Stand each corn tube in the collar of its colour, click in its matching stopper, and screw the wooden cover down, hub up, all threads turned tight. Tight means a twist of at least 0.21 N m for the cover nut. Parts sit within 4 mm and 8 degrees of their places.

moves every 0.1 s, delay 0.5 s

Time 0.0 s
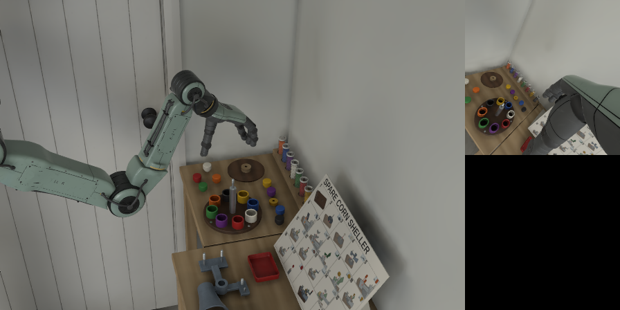C536 R500759617500600500585500553115t519487648i527625649m505626650r484626645e433772576

hold
Rm500498500
Ri497500500m500477498r500488501
Ri495500500m501448482r500451492
Ri493500499m502436455r502430465
Rm502455450r503442438
Rm502481465r503474446
Rm501496487r501495471
Rm500498492r500500491
Ri500501500m500500494
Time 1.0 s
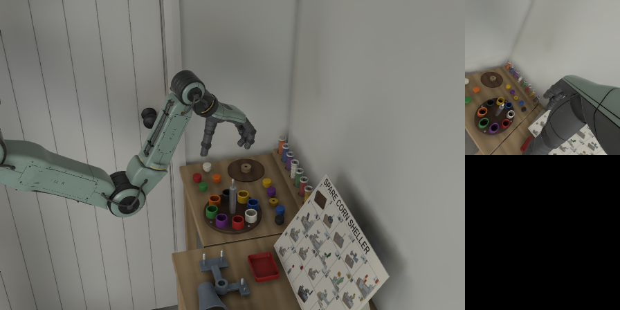C536 R500759617500600500585500553091t519487648i522623649m506571629r483575635e433772576

R499503492500502499500t500503501i500497500m500500496
R499509479500504499500t500507501i500493500
R498514466501507498500t500510501i500491500
R497517457501509497500t500511500i500491500
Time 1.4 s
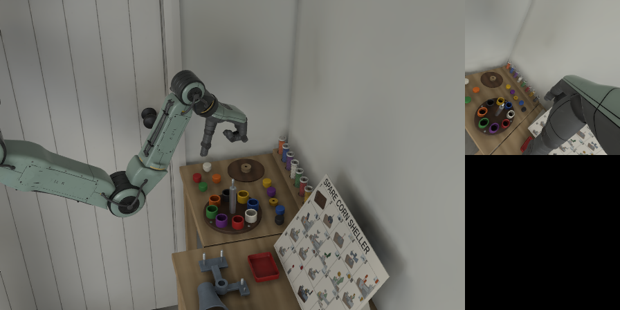C536 R500759617500600500585500553081t520487647i520621650m508552592r486549580e433772576

R497518454501509497500t500510500i500490500
R497519455500510497500t500510500i500490500
R498519455500510497500t500510500i500489500
R498519454500510497500t500511500i500489500
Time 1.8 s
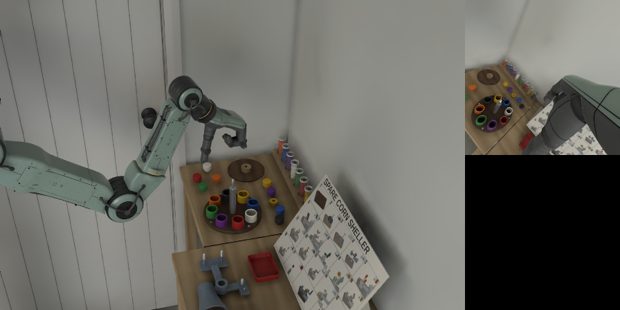C536 R500763608502600501588498547070t520494649i520613650m508553590r486549580e430777571

R497519454500510497500t500511500i500489500
R497519454500510497500t500510500i500490500
R497519454500510497500t500510500i500495500
R497519455500510497500t500510500i500495500
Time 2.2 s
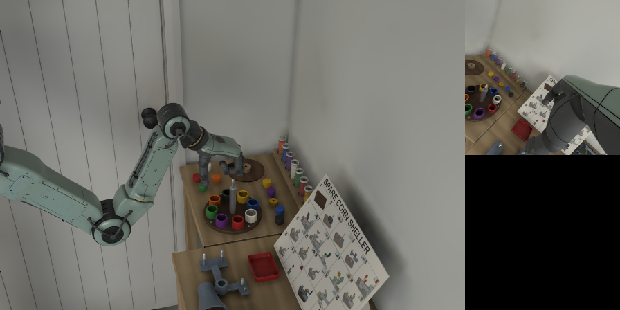C536 R499772585508600502594492532048t520509649i520599650m508553590r486549580e422788560

R498519455500509497500t500505499i500492499m500500499
R498519455501509497500t502523495i504473493m500500497r500500497
R497519455501510497500t500499500i500499500m500500501r500500501
R497519455500510497500t500499501i499503501m500500501r500500501
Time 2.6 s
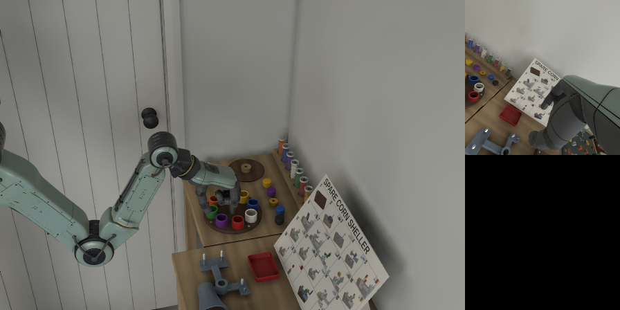C536 R498780567513599501597487518032t520520649i520588650m508553590r486549580e412796549

R498516460500509497500t499491502i497514503
R498513468500507498500
R499509481499505499500
R500503493499502499500
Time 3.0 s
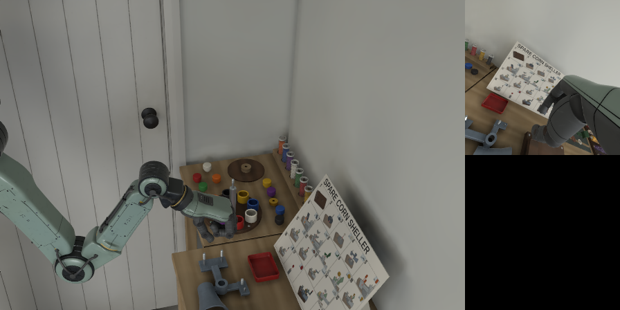C536 R497788547517599501598483504007t521536647i522571647m508552588r487549578e402802541

hold
hold
hold
B500500504
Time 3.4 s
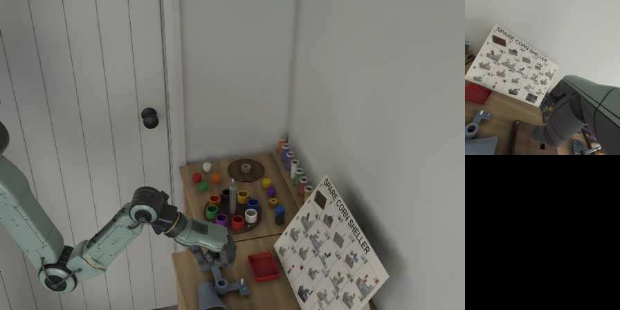C536 R497794532520598499598480493022t520527649i520584650m508552589r486549580e395804538

B500500513
B500500526
R500500501 B500500538
R500500502 B500500548
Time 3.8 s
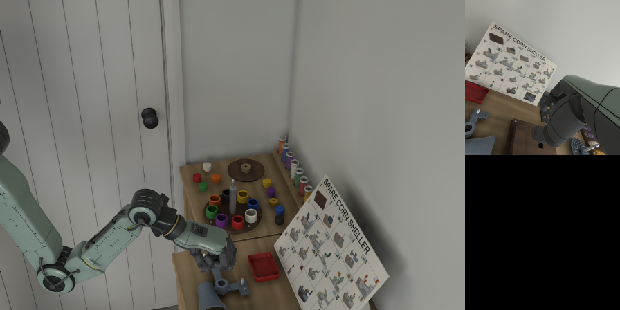C536 R497794532521598499598479493022t520527649i520585650m508552589r486549580e394805538

B500500554
R499500501 B500500557
B500500557
B500500554
